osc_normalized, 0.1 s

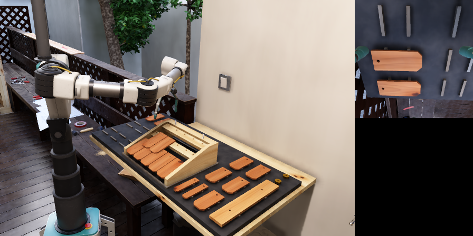R 540 162 140, -10 23 -97, -99 0 10, 160, tips 0 -86 199, 75 44 200, -75 43 199. Base. Camera 294 -1411 764, 20 90 -39, 98 -20 3

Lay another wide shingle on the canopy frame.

[0.014, 0.079, -0.077, -0.005, 0.001, 0.001, -0.83, 0.000, 0.000, 0.000, 0.000, 0.000, 0.000, 0.000, 0.000, 0.000, 0.000, 0.000, 0.000]
